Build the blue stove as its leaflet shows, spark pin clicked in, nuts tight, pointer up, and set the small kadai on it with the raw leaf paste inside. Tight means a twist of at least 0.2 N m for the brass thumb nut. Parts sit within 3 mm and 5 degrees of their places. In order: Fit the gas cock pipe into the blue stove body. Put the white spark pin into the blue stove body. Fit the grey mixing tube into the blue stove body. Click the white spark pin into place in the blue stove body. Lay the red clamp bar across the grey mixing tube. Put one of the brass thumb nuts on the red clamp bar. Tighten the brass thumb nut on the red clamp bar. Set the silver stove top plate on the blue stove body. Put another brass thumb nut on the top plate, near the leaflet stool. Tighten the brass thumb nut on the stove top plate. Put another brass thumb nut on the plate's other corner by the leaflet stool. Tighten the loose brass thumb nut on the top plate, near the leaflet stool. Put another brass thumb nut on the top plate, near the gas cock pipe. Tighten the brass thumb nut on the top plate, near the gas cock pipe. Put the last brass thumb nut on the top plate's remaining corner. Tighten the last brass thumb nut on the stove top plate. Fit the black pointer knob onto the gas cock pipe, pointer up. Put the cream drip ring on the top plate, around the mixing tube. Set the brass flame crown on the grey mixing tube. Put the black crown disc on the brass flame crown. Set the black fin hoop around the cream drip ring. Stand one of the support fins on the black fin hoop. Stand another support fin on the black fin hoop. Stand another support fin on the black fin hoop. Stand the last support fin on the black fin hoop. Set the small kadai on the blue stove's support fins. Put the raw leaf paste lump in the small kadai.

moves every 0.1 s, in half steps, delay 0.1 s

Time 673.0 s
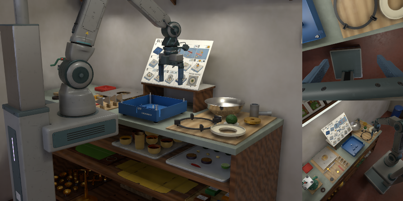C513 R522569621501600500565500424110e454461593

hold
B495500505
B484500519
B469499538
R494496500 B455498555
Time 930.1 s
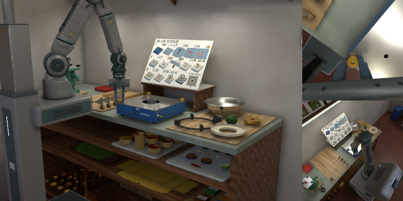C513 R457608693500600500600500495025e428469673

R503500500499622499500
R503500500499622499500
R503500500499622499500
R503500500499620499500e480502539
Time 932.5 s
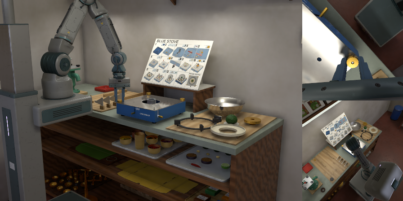C513 R457608693500600500401500485025e416472696

R504498498499554499500
R504498498500554497500
R503500500500552497500
R503500500501540499500
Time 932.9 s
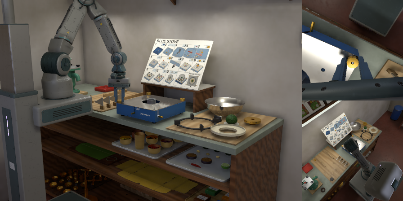C513 R457608693500600500402500521025e413473700

R503500500500526500500
R504500498500520500500
R503500500499518499500
R503500500500518497500
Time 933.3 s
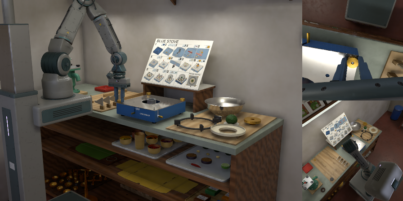C513 R457608693499600500409499542024e412474702

R503500500501522499500
R504500498500534500500
R504500498500542500500
R504500498499532499500
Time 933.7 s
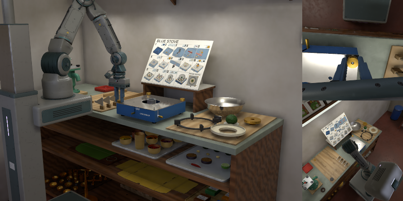C513 R457608693500600500417500555023e412475704

R500500500500494500500
hold
hold
hold
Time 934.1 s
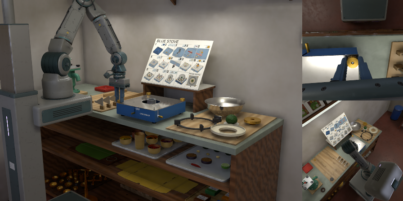C513 R457608693499600500420500560023e411475704

hold
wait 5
R501500499500514500500
R501500499500530500500
R500500500500540500500
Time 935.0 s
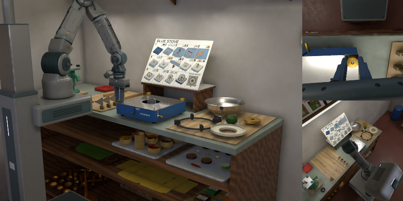C513 R457608693499600500421499562023e411475704

R500500500500542500500
R501500499499540499500
R501500499499534499500
R501500499500522500500
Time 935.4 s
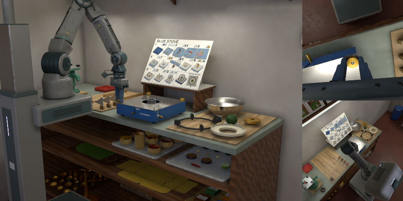C513 R457608693499600500441499580025e410477707

hold
hold
R501500499499520499500
R501500499499536499500
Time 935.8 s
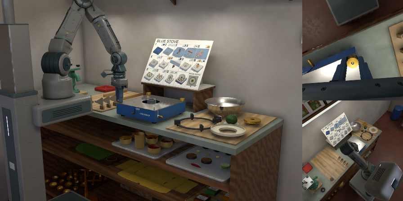C513 R457608693499600500448499586025e409477708

R501500499500530500500
hold
hold
R500500500
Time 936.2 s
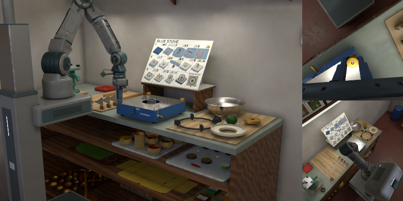C513 R457608693499600501464499593025e408478710

hold
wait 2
R500500500500500500515
R500500500500500500513
hold
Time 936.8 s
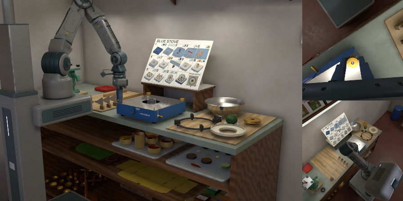C513 R457608693499600501464499593040e408478710

hold
R500498500
R500474500
R502444504499496499500
R498448542493470496500
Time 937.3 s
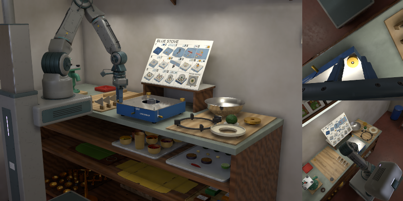C513 R457606693499600500464499593038e407477709

R495476592489436492500
R494502627484412490500
R493508635483406489500
R493510635484404488500
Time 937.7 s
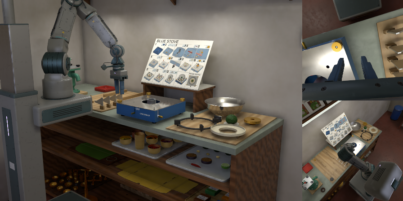C513 R456600709505600494432508573038e393476712

R493510637484404488500
R493510637486404489500
R493508640486406489500
R493508640486406489500
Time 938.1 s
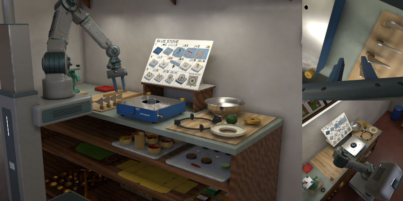C513 R454602737520598490403521511038e383483720

R492508642484404488500
R492510642486404489500
R492508642486406489500
R492508642486406489500
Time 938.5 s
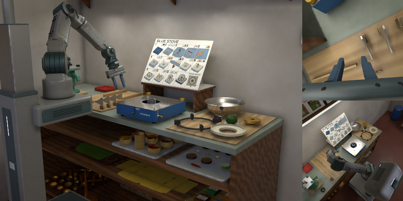C513 R452603767532595497421526445038e380491727

R490510643486404489500
R490510643486404489500
R490510643486404489500
R489510645486404489500
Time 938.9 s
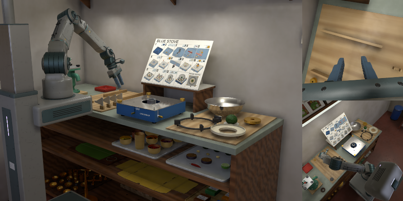C513 R450605797537592511476521405038e384500734

R488510643486406489500
R487508637486410489500
R487508629487414490500
R491514608489426492500
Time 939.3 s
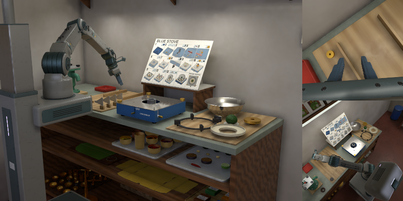C513 R446607826533591524543508410038e396514740

R495524578491446495500
R498524545497468497500
R502512518
hold
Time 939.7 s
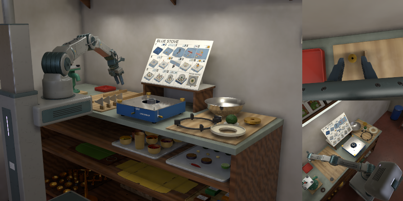C513 R445611843526592530575500434038e404533745

hold
hold
R501526499
R501548499
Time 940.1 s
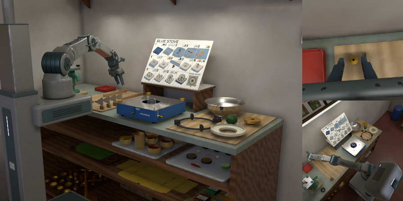C513 R445611844526591531576500435038e405533745

R501556499
R500542500
R500528500
R500520500
